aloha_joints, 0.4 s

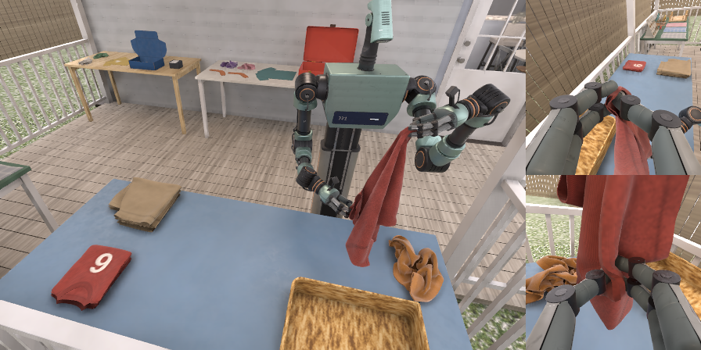R joints -15 -3 116 66 -51 9, 496 -62 1023, 69 71 -16, 72 -65 23, 0, tips 0 -6 146, 12 6 147, -12 5 147. L joints 53 0 108 68 -100 60, 547 24 1397, 29 -91 -28, -95 -25 -19, 0, tips 0 5 145, 12 -3 147, -12 0 146. Torso joints 797. Base. Camera 1283 -362 1761, -80 -4 -59, -6 100 1
[0.923, 0.000, 1.885, 1.188, -1.743, 1.051, 0.00, 0.000, 0.005, 0.145, 0.012, -0.003, 0.147, -0.012, 0.000, 0.146, -0.261, -0.051, 2.027, 1.146, -0.888, 0.158, 0.00, 0.000, -0.006, 0.146, 0.012, 0.006, 0.147, -0.012, 0.005, 0.147, 0.797, 0.000, 0.000, 0.000]

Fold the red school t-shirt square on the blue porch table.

[0.908, 0.021, 1.924, 1.182, -1.714, 0.868, 0.00, 0.000, -0.027, 0.122, 0.012, 0.023, 0.131, -0.012, 0.024, 0.131, -0.232, 0.014, 2.080, 1.048, -0.898, 0.070, 0.00, 0.000, 0.028, 0.121, 0.012, -0.021, 0.131, -0.012, -0.024, 0.130, 0.797, 0.000, 0.000, 0.001]
